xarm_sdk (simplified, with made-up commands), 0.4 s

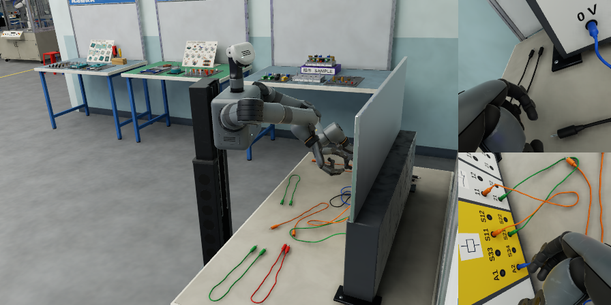R 543 -232 205, 97 5 -23, -16 -55 -82, 37, tips 17 20 124, 26 73 124, 6 73 125, -13 40 67. L 589 81 38, 0 1 -100, -94 -33 -1, 15, tips 17 -24 108, 26 -68 109, 6 -44 75, -13 -41 67. Base. Camera 615 -1816 921, -30 87 -39, 95 30 -6
right.set_servo_cartesian([542.9, -232.3, 204.8, -105.6, -31.4, -78.5])
right.set_gripper_position(325)
right.move_thumb(16.9, 20.1, 123.7)
right.move_index(26.0, 73.5, 124.4)
right.move_middle(5.6, 73.1, 124.8)
right.move_ring(-13.1, 40.2, 66.7)
left.set_servo_cartesian([589.3, 80.6, 38.0, -179.7, 0.6, -70.5])
left.set_gripper_position(132)
left.move_thumb(17.0, -24.4, 107.9)
left.move_index(25.8, -67.5, 109.2)
left.move_middle(5.6, -43.9, 74.6)
left.move_ring(-13.1, -40.5, 66.7)
base.move(0.0, 0.0, 0.0)

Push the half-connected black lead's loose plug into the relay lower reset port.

right.set_servo_cartesian([544.5, -232.2, 204.4, -105.4, -31.4, -78.6])
right.set_gripper_position(323)
right.move_thumb(16.8, 19.8, 123.9)
right.move_index(25.5, 73.4, 124.3)
right.move_middle(5.6, 72.9, 124.8)
right.move_ring(-13.3, 39.8, 66.5)
left.set_servo_cartesian([590.2, 81.0, 36.7, -179.7, 0.6, -70.5])
left.set_gripper_position(135)
left.move_thumb(16.9, -24.5, 107.9)
left.move_index(25.9, -67.6, 109.2)
left.move_middle(5.6, -43.3, 74.5)
left.move_ring(-13.2, -40.5, 66.8)
base.move(0.1, 0.0, 0.0)
